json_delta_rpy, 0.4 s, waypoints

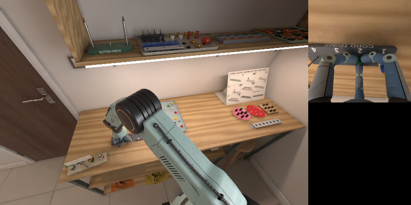R 468 352 21, 10 -3 -99, 45 89 2, 10, tips 0 -13 132, 11 6 132, -12 6 132. Base. Camera 48 197 774, 70 -11 -71, -16 -99 0

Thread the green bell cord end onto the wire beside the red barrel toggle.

{"arm": {"position": {"x": 0.2, "y": -0.3, "z": -0.2}, "grip": 0.13, "thumb": {"thumb_x": 0.0, "thumb_y": -4.3, "thumb_z": 0.2}, "index": {"index_x": 4.1, "index_y": 2.1, "index_z": 0.3}, "middle": {"middle_x": -4.1, "middle_y": 2.1, "middle_z": -0.1}}, "base": {"forward": 0.0, "left": -0.2, "turn_left": 0.0}}
